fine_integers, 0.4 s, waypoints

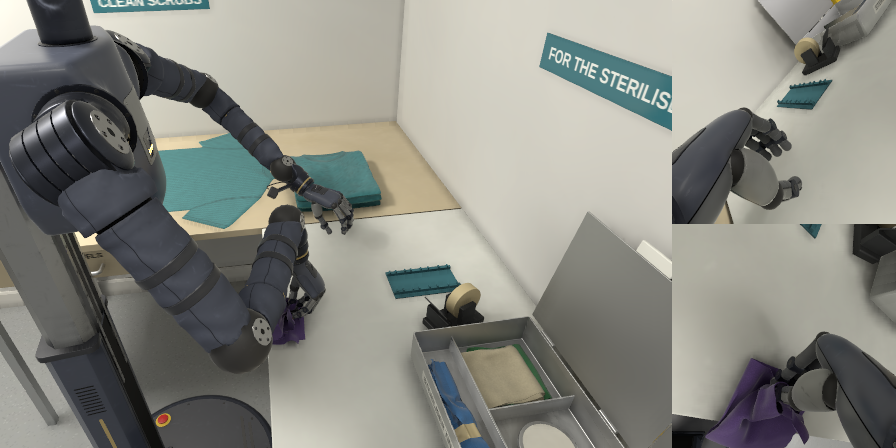R 348 -55 886, -47 2 -88, 82 -35 -45, 0, tips 14 39 126, 22 51 126, 3 49 127, -13 47 122, -27 49 109. L 517 180 912, 26 -23 -94, -70 63 -35, 34, tips 15 -22 124, 21 -71 126, 4 -72 125, -12 -72 122, -28 -74 109. Base. Camera 236 -794 1611, 23 80 -56, 96 -28 -1
34835,-5523,88607,-22964,-15860,5587,0,1441,3900,12612,2214,5073,12581,270,4906,12657,-1264,4714,12196,-2742,4866,10893,51749,17982,91173,-12031,27034,-4831,3398,1505,-2230,12411,2084,-7098,12561,394,-7159,12530,-1235,-7194,12191,-2761,-7364,10891,0,0,0

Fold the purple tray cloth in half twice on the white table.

34822,-5657,88318,-22469,-16476,4928,0,1557,5397,12150,2084,4195,12248,379,4377,12399,-1265,4711,12197,-2706,4931,10871,51738,17974,91186,-12030,27033,-4829,3350,1502,-2241,12411,2082,-7103,12559,382,-7159,12576,-1232,-7199,12188,-2740,-7339,10875,0,0,7
